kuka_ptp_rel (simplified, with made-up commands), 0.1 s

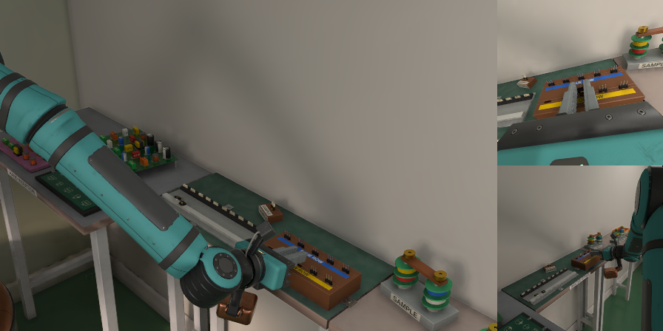R joints 15 31 98 94 60 53, 976 -48 67, 64 72 -27, 75 -66 0, 14. Base. Camera 959 -1019 764, -7 88 -46, 100 8 1

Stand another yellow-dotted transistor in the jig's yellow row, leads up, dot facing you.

PTP_REL {A1 0.02, A2 0.16, A3 0.08, A4 0.12, A5 0.04, A6 -0.27}
GRIP(9.4)
